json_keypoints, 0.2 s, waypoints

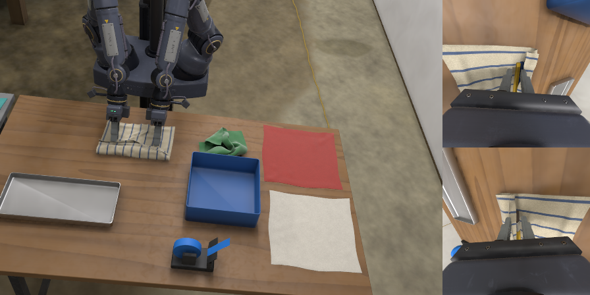R 485 -78 35, 49 0 -87, -87 0 -49, 22. L 483 70 34, 48 0 -88, 88 0 48, 18. Base. Camera 1624 181 1248, -68 7 -73, -3 99 12
{"right": {"points": [426.8, -78.2, 140.1, 503.4, -78.4, 45.4, 466.9, -78.3, 25.1]}, "left": {"points": [425.0, 69.8, 139.5, 499.6, 69.6, 43.6, 466.0, 69.7, 25.1]}, "base": [0.0, 0.0, 0.000]}

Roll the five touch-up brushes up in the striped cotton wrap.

{"right": {"points": [423.6, -77.8, 145.7, 485.6, -78.2, 40.6, 444.2, -78.1, 25.5]}, "left": {"points": [422.2, 69.0, 146.0, 484.3, 69.0, 41.1, 443.6, 69.0, 26.0]}, "base": [-0.1, 0.1, 0.000]}
